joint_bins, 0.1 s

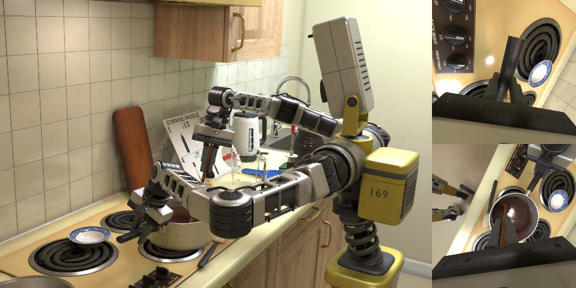R joints 105 -10 -81 68 -77 85 -56, 402 180 240, 2 29 -96, 69 69 22, 9. L joints 67 80 -68 109 -108 71 122, 465 402 93, 41 4 -91, 91 2 41, 23. Torso joints 466. Base. Camera -375 1341 673, 52 -81 -25, -83 -55 4

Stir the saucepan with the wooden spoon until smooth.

128 125 126 118 125 126 120 0 128 128 128 128 128 128 128 40 128 128 128 128
